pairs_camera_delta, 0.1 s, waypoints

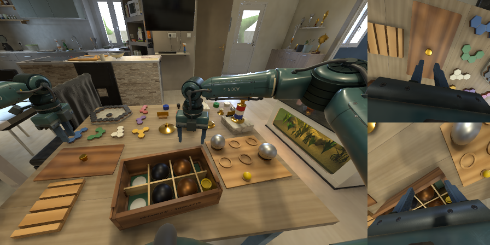R 30 68 502, 0 82 57, 99 7 -10, 77. L -464 54 505, -1 82 57, -10 -57 82, 26. Base. Camera 486, 0 -82 -57

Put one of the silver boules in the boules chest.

R: position x=+134 y=-42 z=+81 rotation rx=+0.0 ry=+18.9 rz=+12.7 | L: position x=+0 y=+0 z=-1 | base forward=+0 left=+0 turn_left=+0.0
